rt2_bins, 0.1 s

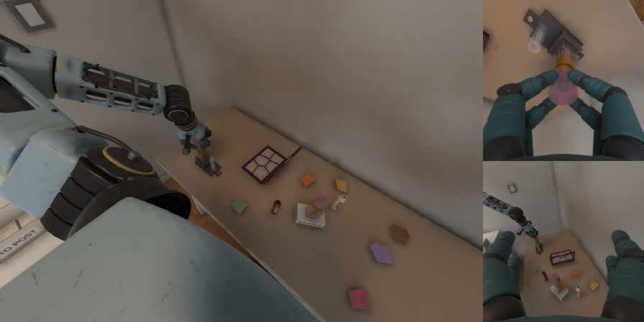R 447 -173 473, 25 95 -17, 96 -27 -11, 112, tips 19 -66 131, 19 66 131, -19 66 131, -19 -66 131. L 330 454 137, 23 18 -96, -63 77 0, 9, tips 19 12 130, 19 -14 130, -19 -14 130, -19 13 130. Base. Camera 107 49 620, 44 39 -81, 66 -75 0

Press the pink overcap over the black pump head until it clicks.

0 128 128 128 128 128 128 0 128 128 128 128 128 128 128 128 128 128 128 128 128 128 127 126 131 129 255 128 128 128 128 128 128 128 128 128 128 128 128 128 128 128
